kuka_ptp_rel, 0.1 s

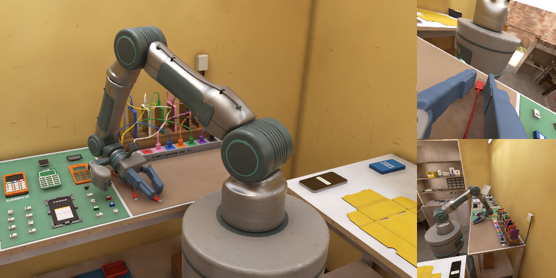R joints -45 58 97 5 95 1, 247 246 26, -72 -61 -33, -65 76 2, 21. Torso joints 171. Base. Camera -764 212 622, 91 -11 -39, -11 -99 3

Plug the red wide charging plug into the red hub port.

PTP_REL {A1 0.03, A2 0.37, A3 -0.24, A4 -0.03, A5 -0.13, A6 -0.02}
